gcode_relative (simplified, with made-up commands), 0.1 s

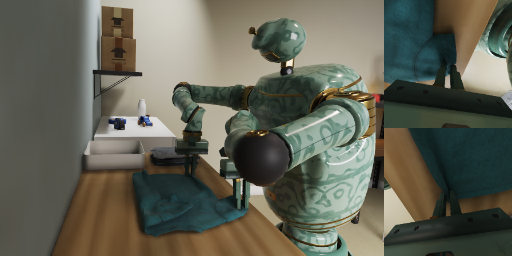R 400 -155 14, 1 0 -100, 100 0 1, 11. L 321 118 15, -1 14 -99, -100 0 1, 12. Base. Camera 643 792 337, -24 -96 -16, -97 24 5

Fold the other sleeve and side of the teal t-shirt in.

T1 G91 G1 X1.5 Y-0.8 Z-0.1 A0.0 B0.0 C0.0 S7.6
T2 G91 G1 X1.4 Y0.2 Z0.0 A-0.3 B0.0 C0.0 S8.0
